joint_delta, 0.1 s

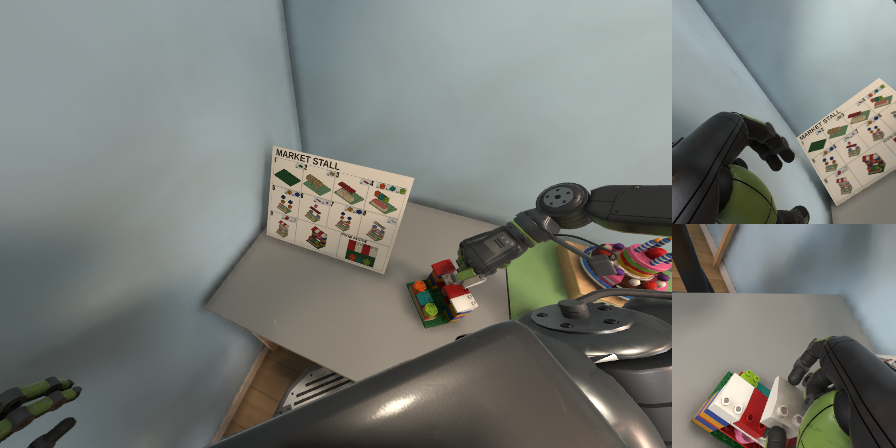R joints 31 115 -66 121 141 -53 -107, 207 -384 160, 0 1 -100, 5 100 1, 27, tips 17 18 107, 16 76 108, 6 45 63, -10 42 56, -22 42 50. L joints 54 133 -110 135 23 58 29, 197 302 271, 55 -54 -64, -45 46 -77, 42, tips 15 -18 124, 24 -76 126, 6 -75 125, -10 -40 66, -21 -39 59. Torso joints 412. Base. Head -19 51. Camera 90 -25 636, 60 -21 -77, -32 -95 0

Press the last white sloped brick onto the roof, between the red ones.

R478450523469484535552485t500505499i501495499m500500500r499499501l500500500 L500499499500500500499500t500500500i500499500m500500500r500500500l500500499 B500500500
